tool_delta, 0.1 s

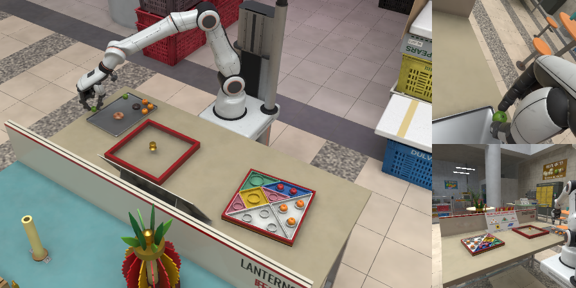R -527 1274 1699, 0 100 0, -99 0 -16, 8, tips 22 46 176, 22 87 178, 9 64 89, -15 61 80, -31 59 72. Base. Camera 1348, 2 66 75, 100 -2 0

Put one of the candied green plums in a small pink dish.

R509490484500500497492t501509498i501492498m500500500r500500500l501500501 B500500500
